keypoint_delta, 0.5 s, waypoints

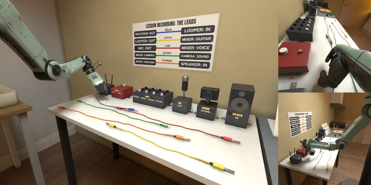R -258 315 1041, 24 92 32, 53 16 -84, 21, tips 22 28 129, 23 84 130, 8 52 90, -13 48 80. Base. Camera 375, 0 30 96, 100 1 0

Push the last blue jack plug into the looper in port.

R618513394550504463524496442t500500500i500500500m500500500r500500500 B500500500
